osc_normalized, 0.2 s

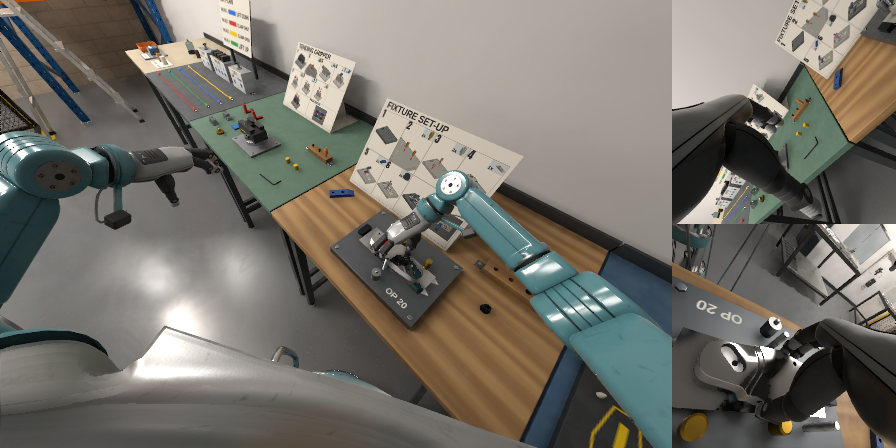R 464 -54 51, 0 0 -100, -48 88 0, 65, tips 15 8 125, 24 85 125, 7 90 125. L 399 418 242, 36 18 -91, -85 46 -25, 96, tips 15 12 123, 21 -106 124, 4 -106 125. Base. Camera 112 20 576, 60 16 -78, 26 -97 0

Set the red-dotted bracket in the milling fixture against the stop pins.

[0.011, 0.003, -0.013, 0.000, 0.001, 0.007, -0.04, 0.000, 0.000, 0.000, 0.000, 0.000, 0.000, 0.000, 0.000, 0.000, 0.000, 0.000, 0.000, 0.000, 0.000, 0.000, -1.00, 0.000, 0.000, 0.000, 0.000, 0.000, 0.000, 0.000, 0.000, 0.000, 0.000, 0.000, 0.000]
